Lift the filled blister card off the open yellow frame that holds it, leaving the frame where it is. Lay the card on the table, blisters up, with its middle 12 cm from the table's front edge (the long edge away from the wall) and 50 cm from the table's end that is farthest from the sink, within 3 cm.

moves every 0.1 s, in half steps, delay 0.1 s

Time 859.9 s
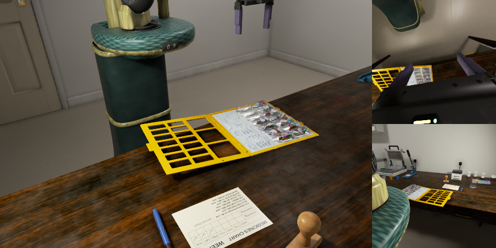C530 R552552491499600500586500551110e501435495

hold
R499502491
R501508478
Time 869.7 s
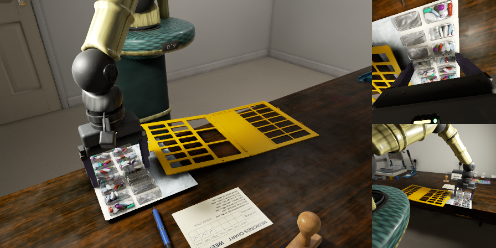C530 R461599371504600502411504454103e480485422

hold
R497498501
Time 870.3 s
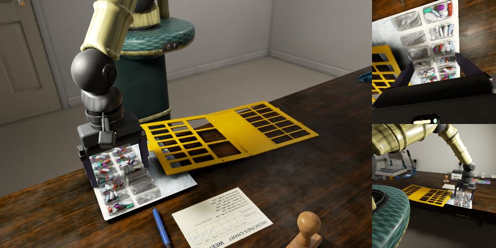C530 R460599371504600502411504454103e480485422

R516502498
R513504499
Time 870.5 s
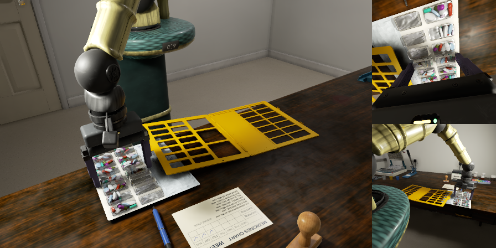C530 R462599371504600502411504454103e481485422

R511504500
R506504501
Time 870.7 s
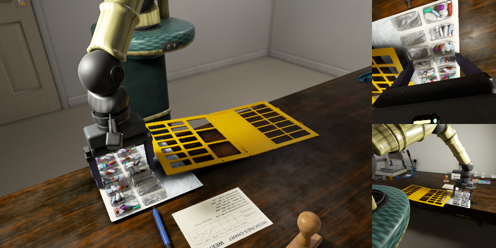C530 R464599371504600502411504454103e482486422

hold
hold
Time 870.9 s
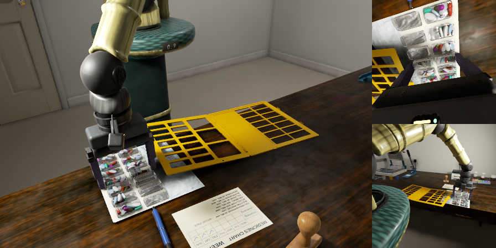C530 R464600370503600502411504454103e482486422

hold
R500502500500500500507
hold
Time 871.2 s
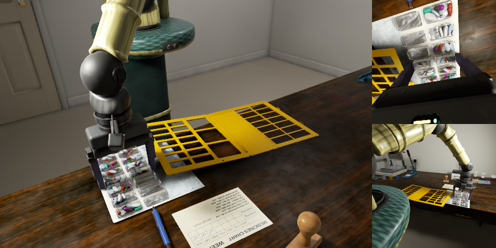C530 R464600370504600502411504454103e482486422

R500500500
hold
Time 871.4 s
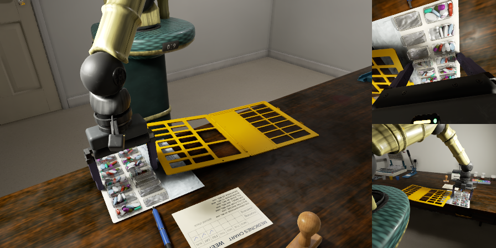C530 R464600370503600502411504454110e482487422

hold
R500498500
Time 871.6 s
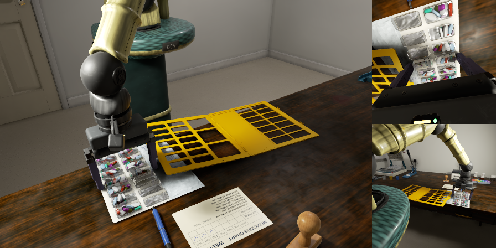C530 R464600371503600502411504454110e482487422

R500494500502500494500
R499490502505500489500
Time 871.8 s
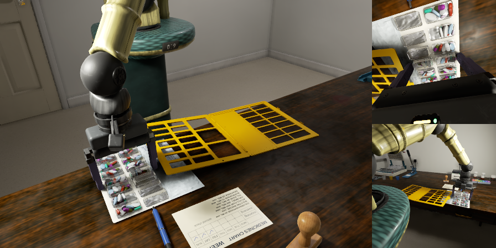C530 R464600371504600502411504454110e482487422

R497488501506500485500
R500486500510500482500
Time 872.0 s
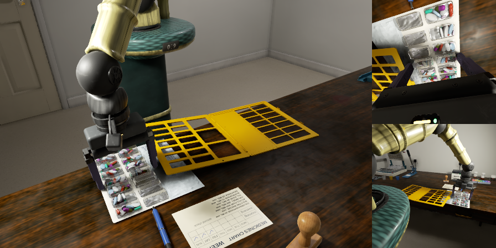C530 R464599371509600504411510455110e478486421

R504490502509500484500
R508496506504500491500
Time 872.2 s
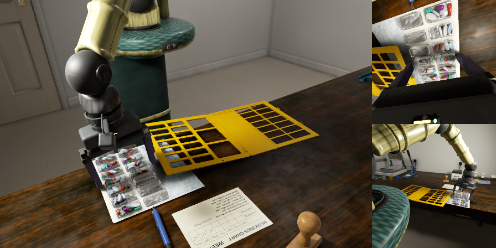C530 R464597371514599507412516455110e476486421

R512498507502500496500
R514498508501500498500
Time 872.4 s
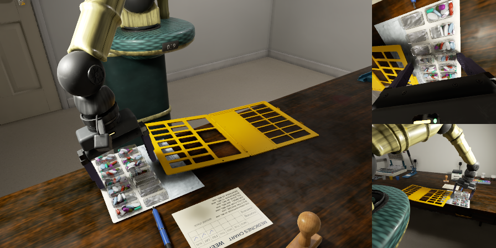C530 R465597371518598509413520455110e474486420

R510500507
R509498504
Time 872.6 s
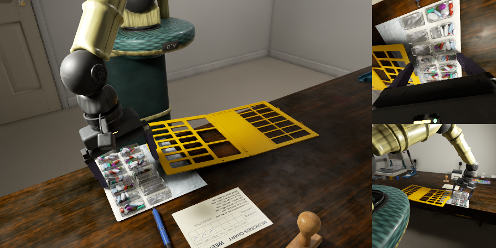C530 R466597372519598509413521455110e475486420

R506498502
hold
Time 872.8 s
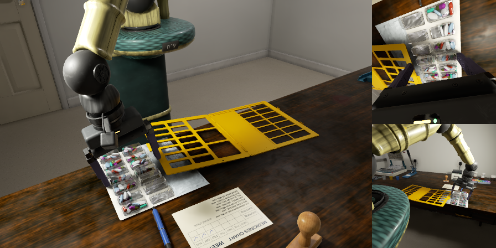C530 R467597372519598509413521455110e475485421

hold
R502500501
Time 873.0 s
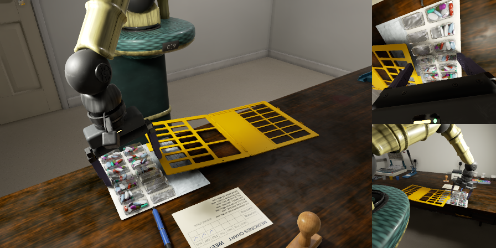C530 R468597372519598509413521455110e475485421

R504500502
hold
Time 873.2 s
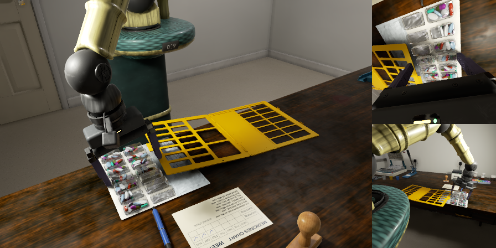C530 R468597372519598509413521455110e475485421

hold
hold
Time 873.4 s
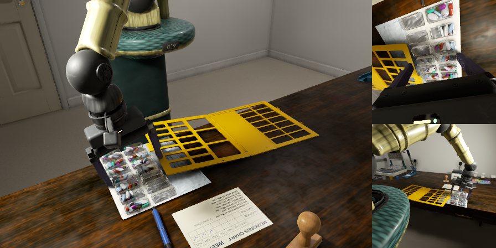C530 R468597373519598509413521455110e476485421

hold
hold
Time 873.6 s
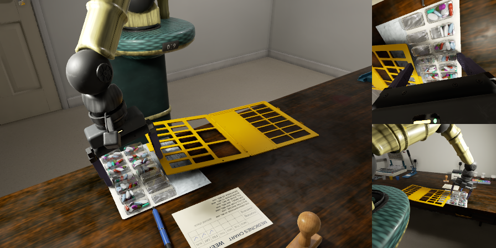C530 R468597373519598509413521455110e476485421

R502498501
hold
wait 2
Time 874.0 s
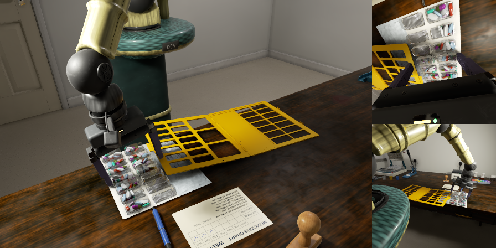C530 R468597373519598509413521455110e476485421

R497490501
R494480498
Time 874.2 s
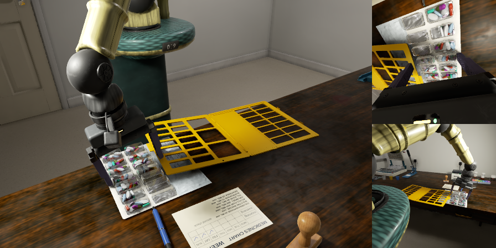C530 R468597373519598509413521455110e476485421

R491462496
R489448495498500504500
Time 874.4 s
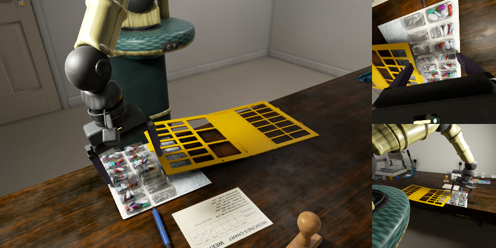C530 R468595373519598509413521455110e476484422

R489432495496500509500
R489424495494500515500
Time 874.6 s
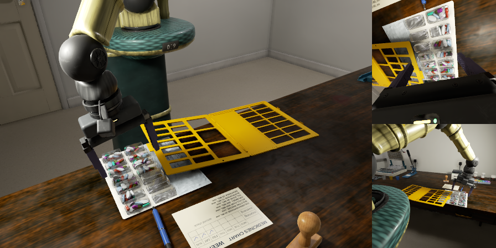C530 R467589372518598509413520455110e476480423

R492430494490500518500
R493442497490500518500
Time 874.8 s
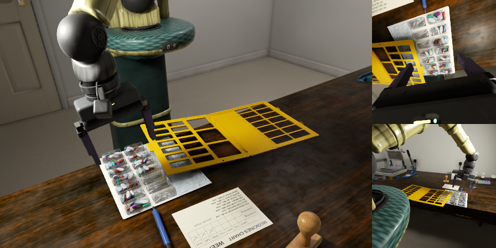C530 R465581371512599506412514455110e478475426

R493458497494500515500
R494472498495500511500
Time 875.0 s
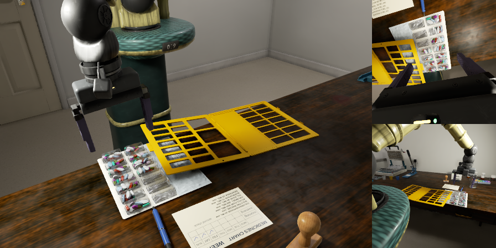C530 R465574371506600502411506454110e482470430

R498488499497500507500
R500496500
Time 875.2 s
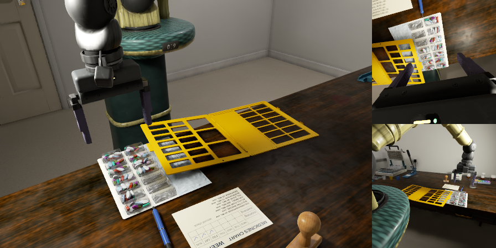C530 R464571371502600501411502454110e484469432

hold
hold
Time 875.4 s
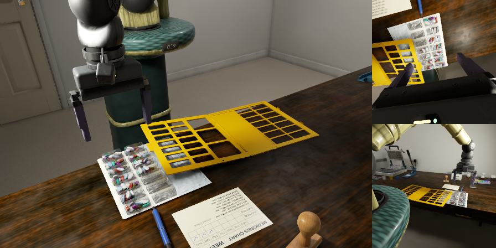C530 R464571371500600500411500454110e485468432

hold
hold
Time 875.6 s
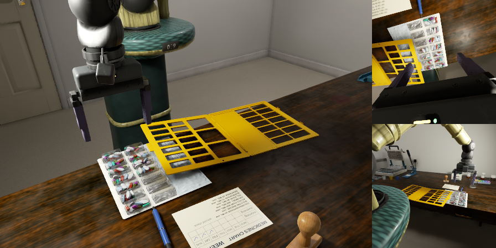C530 R464571371500600500411500454110e485468432

hold
hold
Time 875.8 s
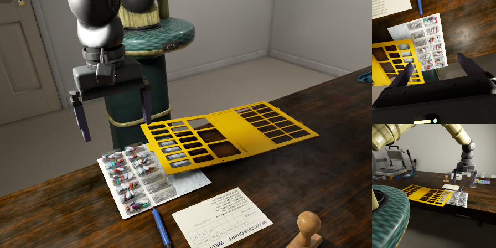C530 R464571371500600500411500454110e485468432

hold
hold
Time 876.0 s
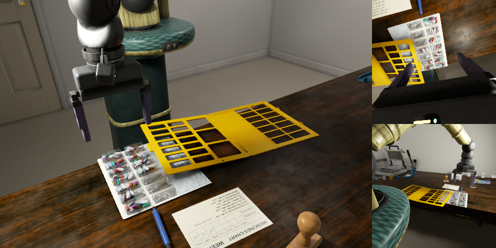C530 R464571371500600500411500454110e485468432

hold
hold
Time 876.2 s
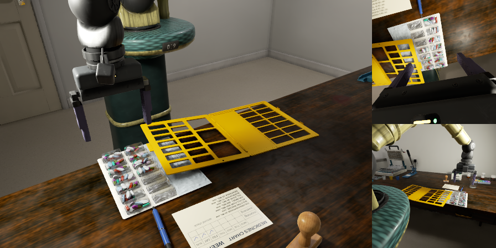C530 R464571371500600500411500454110e485468432

done
